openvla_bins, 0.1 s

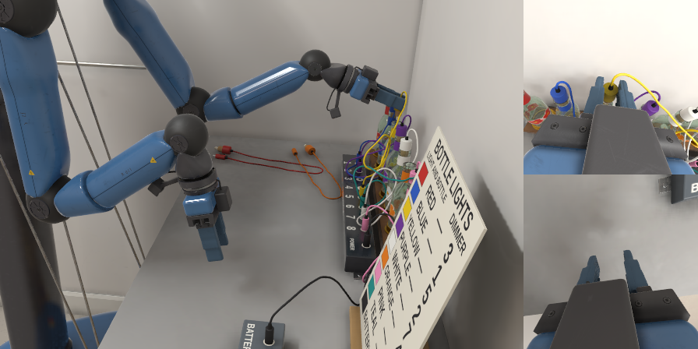R -83 134 1070, 20 90 39, -12 42 -90, 41. L 334 -177 1402, 92 38 7, -11 42 -90, 23. Base. Camera 675, 3 -90 -43

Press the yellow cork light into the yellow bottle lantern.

128 128 128 128 128 128 112 128 131 129 128 128 127 1 128 128 128
